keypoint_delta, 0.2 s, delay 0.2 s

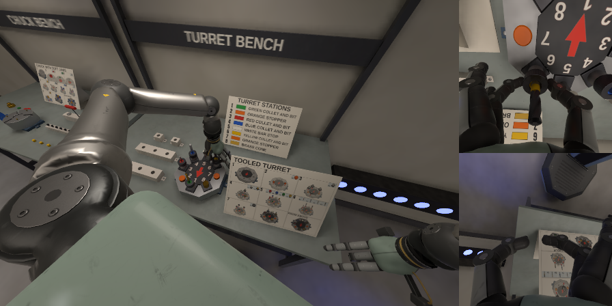R 392 551 49, -6 100 0, -100 -6 3, 18, tips 0 -19 129, 23 102 129, 0 18 131, -23 102 129. L -72 633 486, 0 100 1, -95 0 31, 33, tips 0 26 144, 23 -82 143, 0 -25 146, -23 -79 144. Base. Head 32 50. Camera 753, 0 77 64, 100 0 0

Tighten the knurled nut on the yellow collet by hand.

R500500499495499501504500501t500500500i500500500m500500500r500500500 L500499500522500509478500491t500466484i500504502m500547472r500501501
